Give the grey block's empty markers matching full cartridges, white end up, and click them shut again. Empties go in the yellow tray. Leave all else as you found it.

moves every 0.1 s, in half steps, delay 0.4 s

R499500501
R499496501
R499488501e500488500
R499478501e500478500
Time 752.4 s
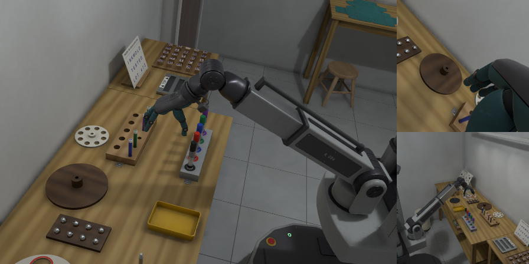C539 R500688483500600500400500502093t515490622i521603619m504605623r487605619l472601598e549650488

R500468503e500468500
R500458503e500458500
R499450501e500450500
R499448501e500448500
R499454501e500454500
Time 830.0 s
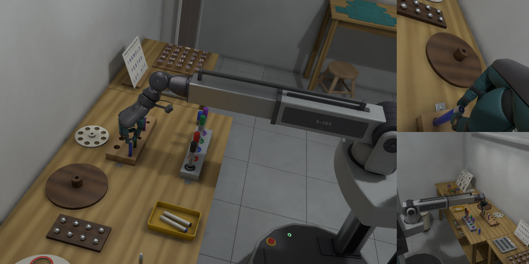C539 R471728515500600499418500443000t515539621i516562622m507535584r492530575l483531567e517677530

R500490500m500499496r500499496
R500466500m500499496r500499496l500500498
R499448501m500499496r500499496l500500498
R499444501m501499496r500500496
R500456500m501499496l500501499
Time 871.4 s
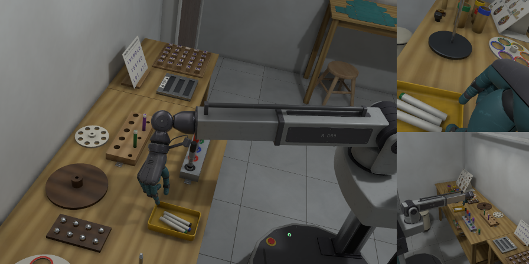C539 R501731462529594484449501414016t515523622i516572623m506536587r491532578l482532570e522683497

R462484601511518511500
R462486601511518511500
R462486598510518513500
R462484598510518513500
R462484601511518511500
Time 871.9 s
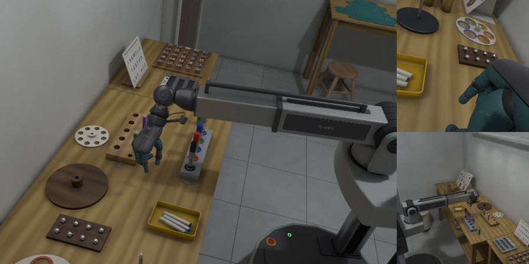C539 R491727487518598488436502423016t515523622i516572623m506536587r491532578l482532570e522677512

R462484598510518510500
R465486593510518510500
R471490573508514509500
R481494549506508506500
R491496525504504504500
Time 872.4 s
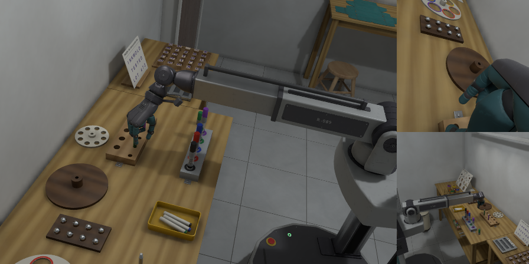C539 R479722517505600495423501437016t515523622i516572623m506536587r491532578l482532570e520672534

R497498508
hold
hold
hold
hold
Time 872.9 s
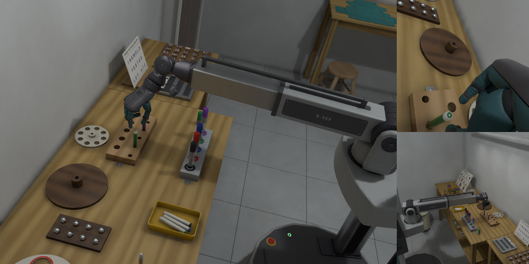C539 R474720529500600500418500443016t515523622i516572623m506536587r491532578l482532570e519670541

R500502497
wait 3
R499516501t500504500
R499532501i500498500
R499536499t500503500
R499530499
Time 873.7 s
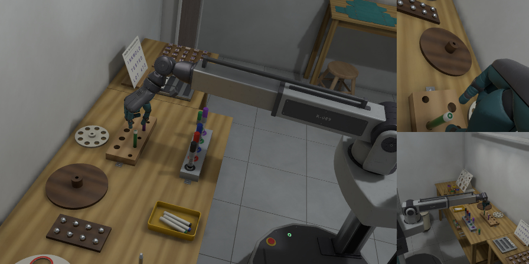C539 R474721528500600500418500443016t515523622i516572623m506536587r491532578l482532570e519671541

R500518500i500498500
Rt500503499i500499500m500500499
Rt499500500i500502500m500501500
Ri499500500
Rt500503500i500498500m500500499
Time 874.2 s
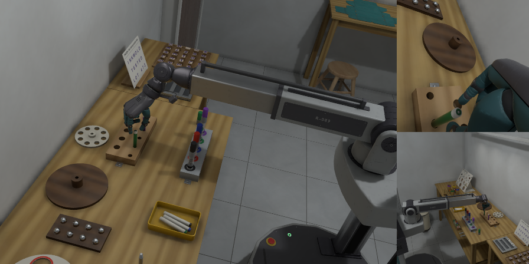C539 R474728528500600500418500443012t515526622i516570623m506536587r491532578l482532570e519677541

R499500501t501508498i501492499m500498496r500499496l501500498
Rt500500501i500501500m500499500r500500499l500500501
Rt500501501i499500500m500500501
Rt499501501i499500500m500501502r500500501
Rt500504500i500495500
Ri500499500
